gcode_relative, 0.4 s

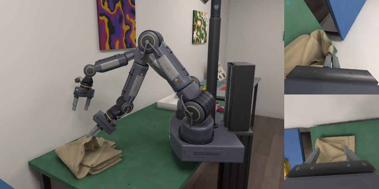R 683 -53 1042, 28 15 -95, -44 -86 -26, 80. L 557 172 977, 74 20 -64, 62 17 77, 3. Base. Camera 210 1107 1416, 10 -97 -24, -100 -10 -2

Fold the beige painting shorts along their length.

T1 G91 G1 X-0.1 Y-0.4 Z0.0
T2 G91 G1 X-8.4 Y-33.8 Z18.8 A-0.1 B0.3 C5.1 S5.5
